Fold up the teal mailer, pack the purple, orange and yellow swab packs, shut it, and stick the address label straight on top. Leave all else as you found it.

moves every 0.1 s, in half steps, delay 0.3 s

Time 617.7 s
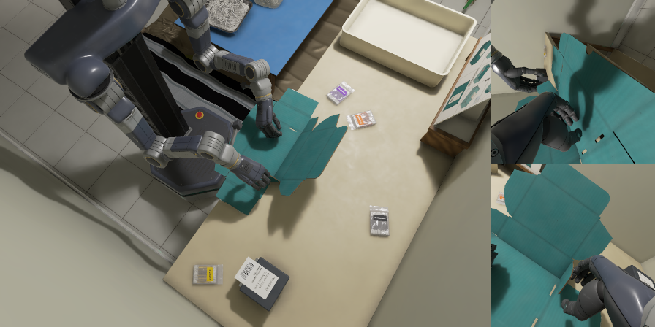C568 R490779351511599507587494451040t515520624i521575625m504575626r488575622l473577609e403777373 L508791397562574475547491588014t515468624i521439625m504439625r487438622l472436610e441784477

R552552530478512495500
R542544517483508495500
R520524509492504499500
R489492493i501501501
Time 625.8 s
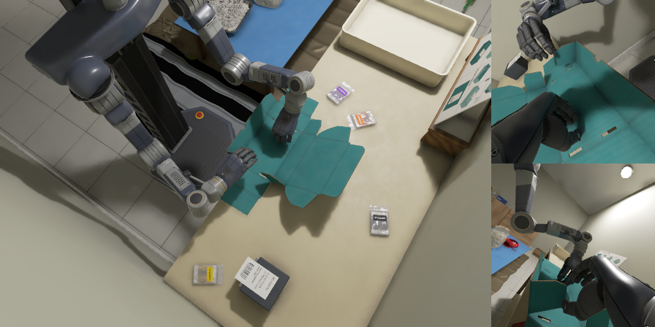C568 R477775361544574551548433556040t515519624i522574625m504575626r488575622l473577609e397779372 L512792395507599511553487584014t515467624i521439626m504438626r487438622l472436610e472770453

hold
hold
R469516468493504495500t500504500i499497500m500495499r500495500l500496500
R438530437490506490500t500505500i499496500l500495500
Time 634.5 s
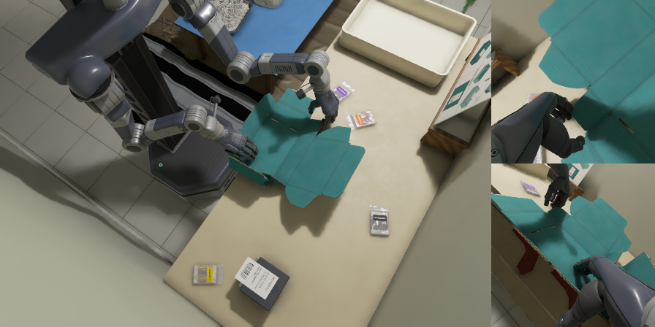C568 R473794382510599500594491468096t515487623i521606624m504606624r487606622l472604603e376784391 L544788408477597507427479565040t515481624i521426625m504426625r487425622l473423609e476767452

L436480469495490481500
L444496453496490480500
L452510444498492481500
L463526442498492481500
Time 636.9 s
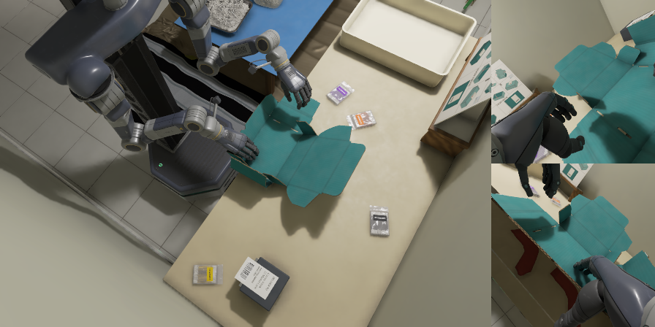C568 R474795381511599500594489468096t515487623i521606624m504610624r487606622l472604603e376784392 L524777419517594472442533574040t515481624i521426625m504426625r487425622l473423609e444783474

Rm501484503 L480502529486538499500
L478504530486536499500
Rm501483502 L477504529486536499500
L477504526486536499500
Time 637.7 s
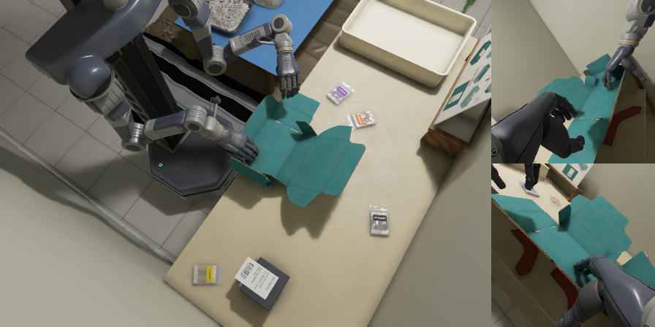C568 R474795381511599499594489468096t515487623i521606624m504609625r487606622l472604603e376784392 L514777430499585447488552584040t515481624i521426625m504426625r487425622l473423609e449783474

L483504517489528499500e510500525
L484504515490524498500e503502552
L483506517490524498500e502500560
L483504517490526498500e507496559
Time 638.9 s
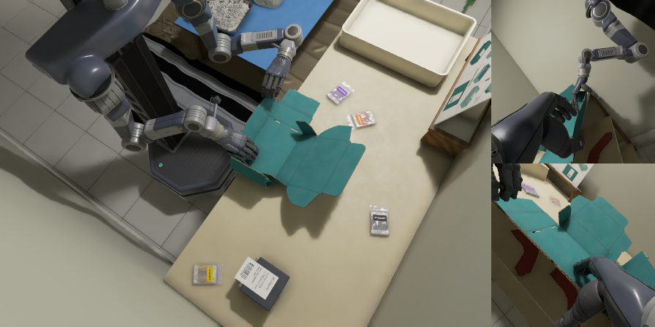C568 R474794381512599499594489469096t515488623i521606624m504607625r487606622l472604603e376784392 L499783431472574439531567568040t515481624i521426625m504426625r487425622l473423609e453782487

L516476431
L489488426t499498500
L466504430
L452522441t500497500
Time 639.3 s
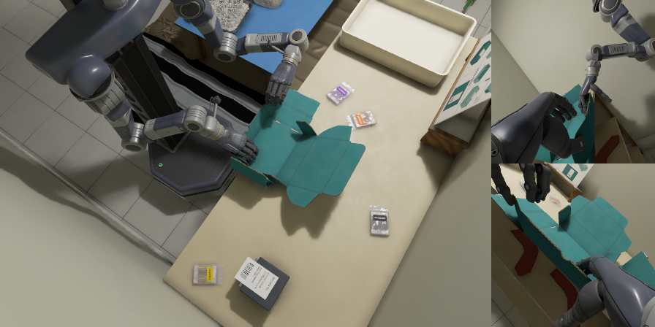C568 R474794381512599499594489468096t515488623i521606624m504606625r487606622l472604603e376784392 L504776420472575440531567568042t516482624i521426625m504426625r487425622l473423609e462780487

Rm500484501 L445536454
L440548474t500497501
L449546488t501498501
L473526496
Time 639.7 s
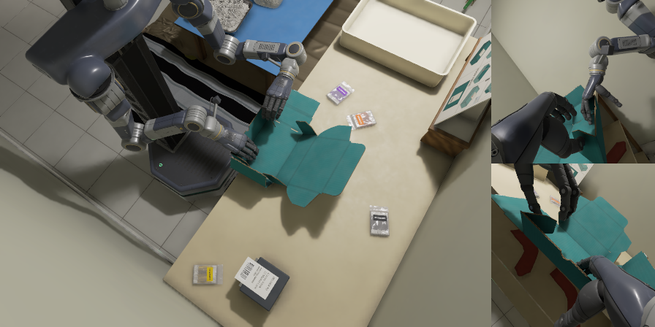C568 R474794381512599499594489468096t515488623i521606624m504606625r487606622l472604603e376784392 L498776404472575440531566568041t514482624i521426625m504426625r487425622l473423609e460780484

Rm500488502 L505500506t502501500
Rm500490502 L542468520
Rm500491503 L570450539t502503500
Rm499492503 L576454562t501502500e564482515
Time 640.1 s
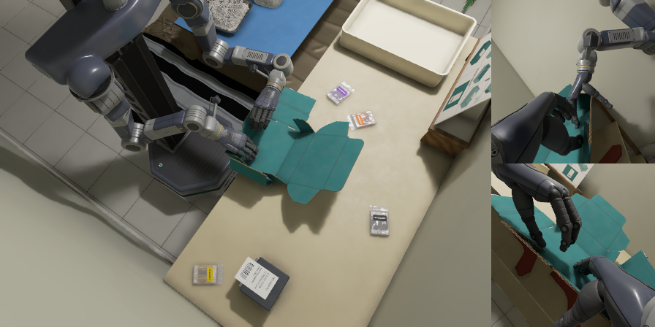C568 R474794381512599499594489469096t515488623i521606624m504602625r487606622l472604603e376784392 L488784400473575439531567568037t513478625i521426625m504426625r487425622l473423609e450783483

Rm499493503 L570472570501498504500t500507500i500494500m500494500r500494500l500495500
Rm499494502 L563498555506496511500t499511500i500490500m500490500r500490500l500493500
Rm500495502 L559518525514494517500
L555528489519490523500
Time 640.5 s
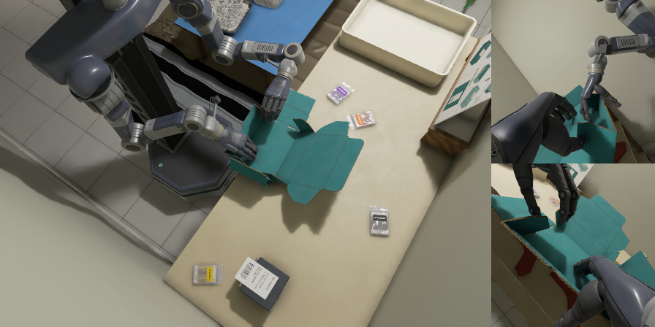C568 R474794381512599499594489469096t515488623i521606624m504601626r487606622l472604603e376784392 L500775408472575439531567568039t516480625i521426625m504426625r487425622l473423609e461780485

Rm500496501 L551528461521488526500l500498500
Rm500497501 L548526448521488529500l500498500
Rm500498501 L547524444521486529500l500498500
Rm500498501 L546522442523486528500
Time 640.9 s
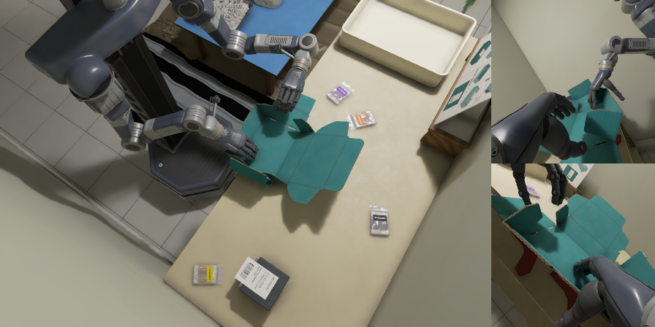C568 R474794382512599499594488469096t515488623i521606624m504602626r487606622l472604603e376784392 L513777413466576444519564575059t515490625i521416625m504416625r487416622l473416609e471776486

Rm500499501 L543522442523488528500l500499500
Rm500500501 L540520447520488525500
L531516462514490517500
Rm500501501 L516508482506494508500
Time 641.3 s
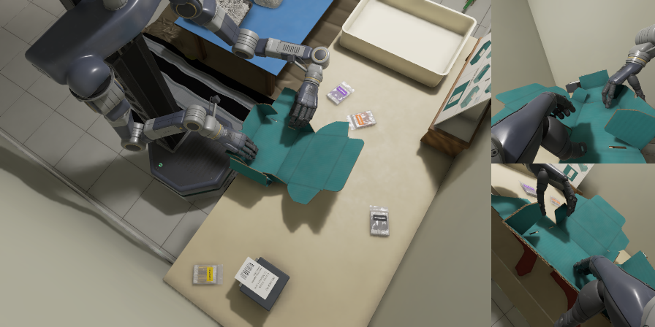C568 R474794382512599499594489469096t515488623i521606624m504603626r487606622l472604603e376784392 L522782402454575453499552585060t515491625i521416625m504416625r487416622l473414609e482770481

hold
Rm500501501
Rm500502501 Lt500499499
hold
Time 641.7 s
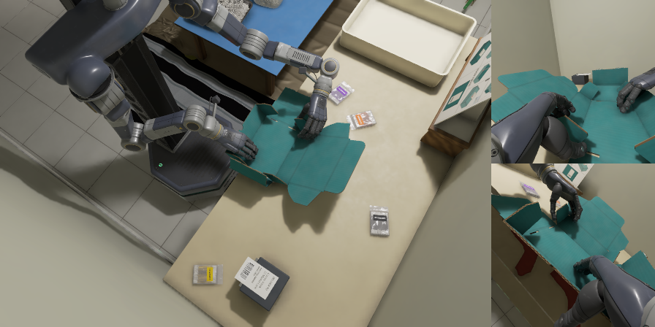C568 R474794382512599499594489468096t515488623i521606624m504604625r487606622l472604603e376784392 L528784394446573458487542590061t515492625i521416625m504416625r487415622l473413609e489764475

hold
Rm500503502 L506504501t501499500
L506506501
Lt500498500
Rm501503501
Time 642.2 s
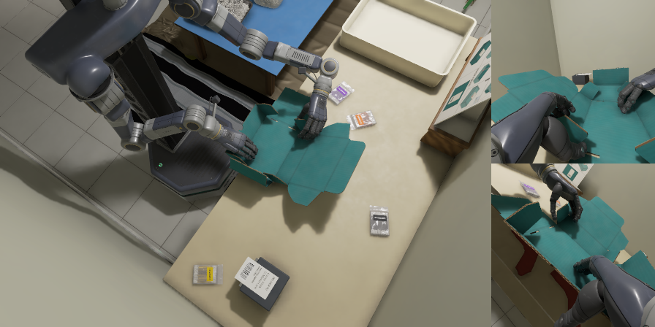C568 R473794382512599499594489468096t515488623i521606624m504604625r487606622l472604603e376784392 L528784393446573458487542590060t515491624i521416625m504416625r487415622l473413609e489764475

Rm501501500 Lt499500500
hold
Rm501500500 Lt510495502i501493500m500497501
Lt539474496i502480497m500483502r500492500l499498500
Lt554450481i504454483m500457496r499477499l495489496
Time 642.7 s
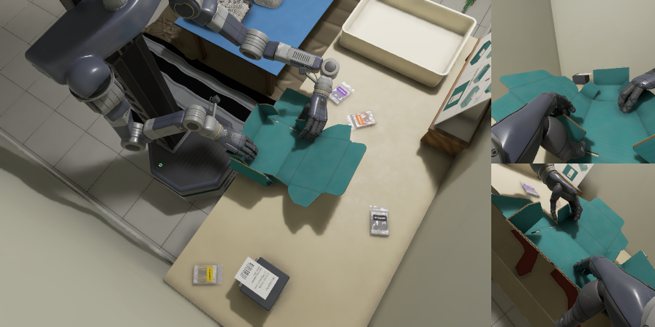C568 R473794382512599499594489468096t515488623i521606624m504608626r487606622l472604603e376784392 L529785393446573458487542590059t515490624i521416625m504416625r487415622l473413609e489763475

Lt543432462i504455478m501449487r497460491l492479490
Rm500499501 Lt505429454i504469480m501453477r496457483l490473483
Lt487452466i502487490m501478486r497470484l492477482
Lt484477485i501491492m500490491
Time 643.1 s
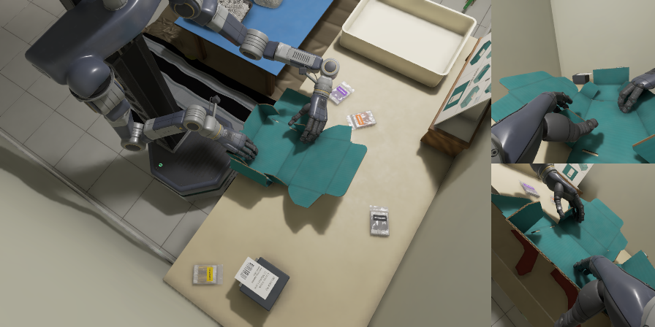C568 R473795382511599499594489468096t515488623i521606624m504608625r487606622l472604603e376784392 L529785393446573458487542590059t564457615i524382617m503385626r487399622l470406607e489763475

Lt490493497m500494494r499490491
Rm500498502 Lt495497500m500494494r499493492l499497496
Li500498497
Rt500502501i500498501m500496502r500499500l500499500 Lt501500500
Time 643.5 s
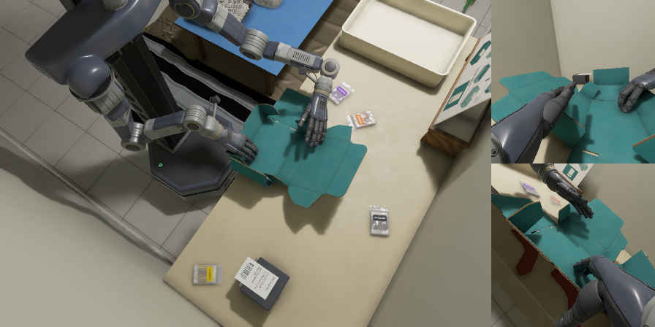C568 R473795382511599499594489468096t515488623i521606624m504607625r487606622l472604603e376784392 L529785393446573458487542590028t560398575i526358599m504352607r483362604l461380588e489763475

R503514500504498512500m501495502 L491508508500498500500t499500500
R509512498505496516500t500503501m500495501r500498500l500499501 L476514515500496500500t500500499i500499498
R512512496508496519500t500507502i500497501r500497500 L471522518t499499500e465532521
R512512496508496519500t500518504i500490503m500494501r500496500l499500500 L474526519500498500500e468526518
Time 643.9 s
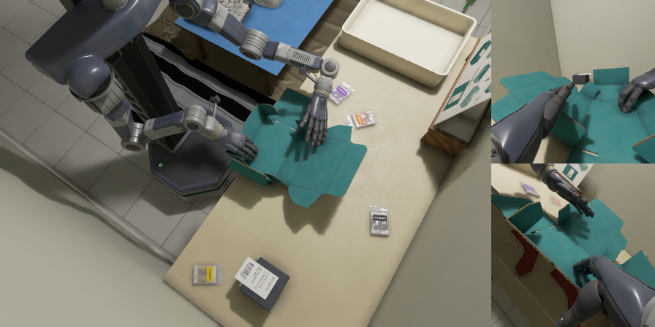C568 R473794382511599500594489468096t515488623i521605625m504607625r487606622l472602603e376784392 L528785393447573458487542590029t557397575i526358599m504347602r482355597l460377585e489763475

R510512497508496522500t500526504i500485503m500493501 L477522519
R509512498508498522500t500517503i500491502m500497501r500494500l500496502 L477514519500504503500
R509512498509500524500i500495500m500498501r500494500l500496502 L476504522501510502500
R507512499507500525500t500503499i500497500m500499501r500495500l500496502 L472500526501514502500r500500501
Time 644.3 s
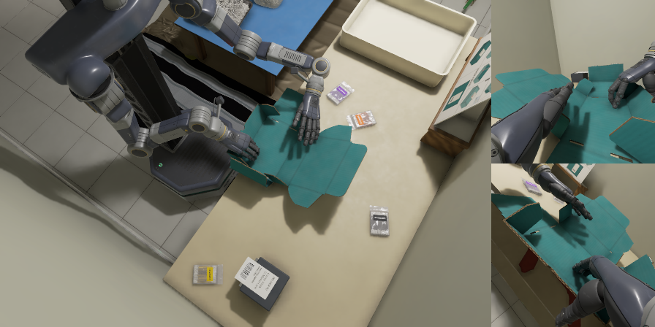C568 R476793380504600502596497471084t515499626i521598627m504599625r487602622l472601604e383784386 L522789397448573457485542589028t556396574i526359600m504347602r482355597l460377585e483769479

R508512501507500525500t501504499i500497500m500499501r500497500 L470502527500516500500r500500501
R508512501509500526500t500505499i500496500m500499501r500498500l500498501 L470506527499516498500r500501502
R508514501509500526500t500506498i500496499m500499500r500497500l500497501 L470514527498516494500l500500501
R508514501507500528500t500501499i500498499r500497500 L471520528497518493500l500500501
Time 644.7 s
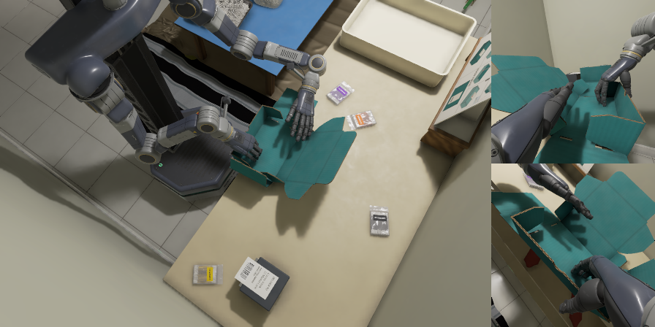C568 R478792380493600506596509472063t515514628i521590628m504594625r488596622l472597606e392781379 L517788402445574460491543590028t556396574i526359600m504347602r483354596l460377584e479771481

R508514501508500529500t500502498i500497499m499500500r500496500l500496501e537480470 L472528526495516491500
R507516499508500529500t501511497i500484498m500490500r500493500l500494502 L474536521495512491500l499505506
R506516501508500529500t500508497i500488498m500492500 L483538514494508487500l498506507
R504514502506500529500t500498499i500495499m500496500r500495500l500496501 L494540505492506484500
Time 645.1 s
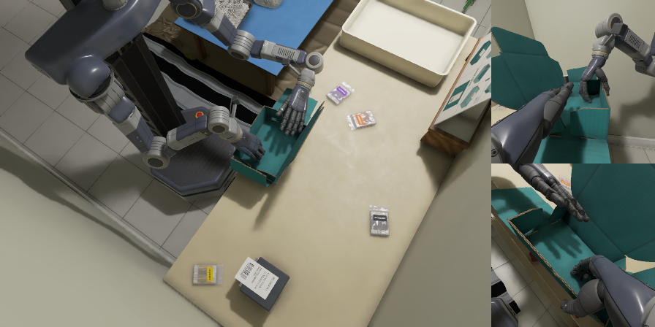C568 R480790379479597510593523472054t515518626i521585627m504589625r488592622l472593608e402778373 L511789407447576463505546588028t556396574i526359600m504347602r483355598l461373581e477773483

R503512503505500522500t499485501i500509500m500503501 L500542500492504481500
R498510504t499490501i500505501m500500501r500493501l500494500 L502542496491502479500l498505507
R492482506505500509500t499485500i500512500m500509501r500502501l500503500 L502536496494500487500l499508509
R491444508t500487499i500516500m500512501r500506501l501504500 L499530498500502497500l499509510
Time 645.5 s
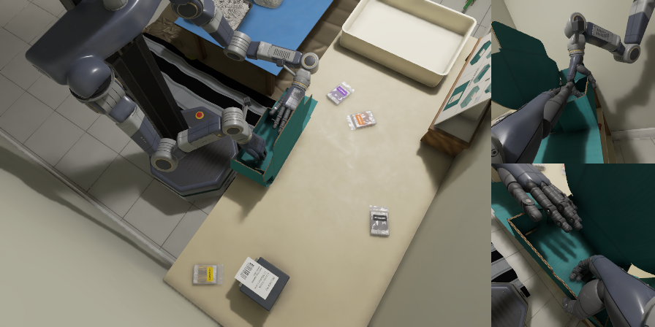C568 R482790378465593513589538474041t516522624i521575625m504579624r488586620l472587609e411772368 L509794409457580458517552583028t556396574i526359600m504347602r483355598l460374580e472776484

R491418508501492494500t500491500i500511500m500509501 Ll500509510
R486420511498480481500t500498500i500503500m500503500l500503499
R477432513497474474500m500499500 Lt502502502l500507508
R467442514496474473500i500498500 L493526501
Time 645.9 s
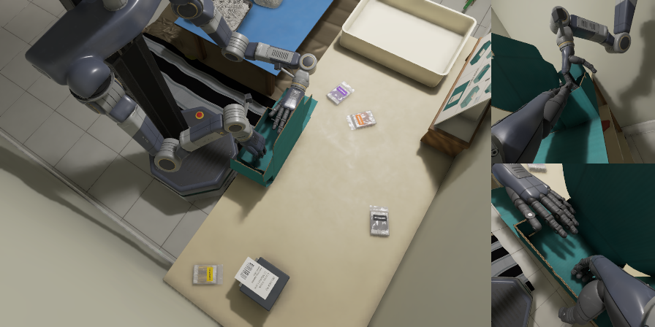C568 R480782379462591515588541475070t515504624i521590625m504589625r488588622l473589609e415770367 L511796408467582453524556580027t554395573i526359600m504347602r483355598l459376583e470777484

R454460514497474474500
R440476515497474474500 Lt503502502l501507508
R434488510497472474500 Lt503502503
R432496501497472474500 Ll501507508
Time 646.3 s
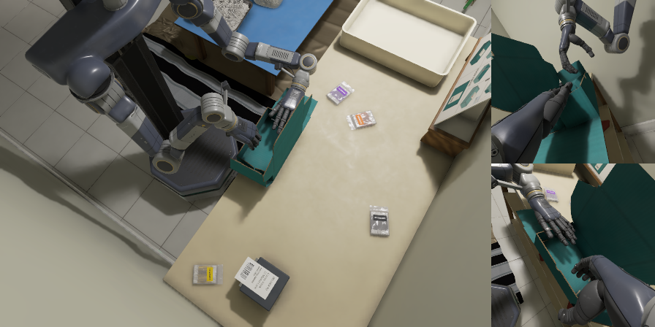C568 R475768381479598507597522491071t515504624i521590625m504590625r488590622l473592608e414769365 L511796408467582453524556580027t554395573i526359600m504347602r483355598l459377584e470777484

R435502486497474474500 Lt502502502
R439506472497474474500 Lt502502502
R446510459497474474500 Ll500507508
R453512448497474474500
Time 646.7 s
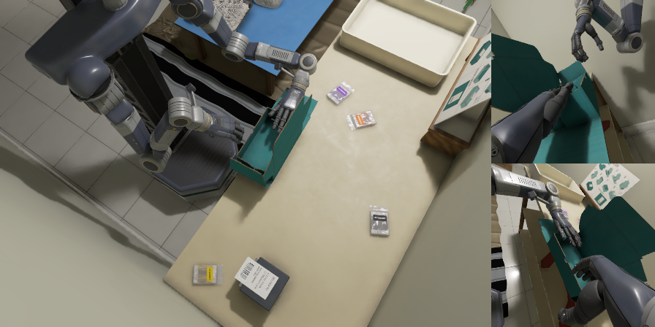C568 R461765381499600502599501512071t515504624i521589625m504589625r488590622l472592608e400777369 L511796408467582453524556580028t555396574i526359600m504347602r483355598l460377584e470777484

R456512443496472473500
R461512439496472473500
R474512439496474473500
R488512438494474474500
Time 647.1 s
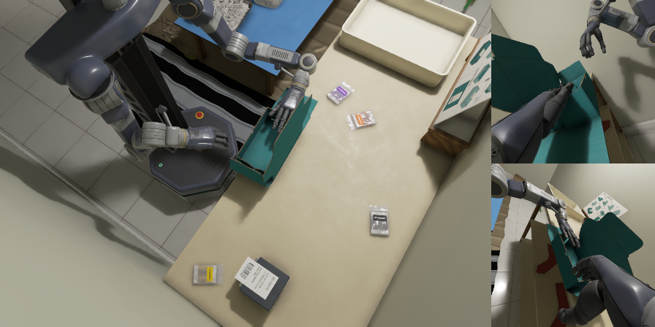C568 R449767371519598502593481531071t515504624i521589625m504589625r488590622l472592608e383783383 L511796408467582452524556579028t556396575i526359600m504347602r483355598l460376584e470777484

R505512437494472474500
R521512437496472473500
R534512437497474474500
R542510435497474474500
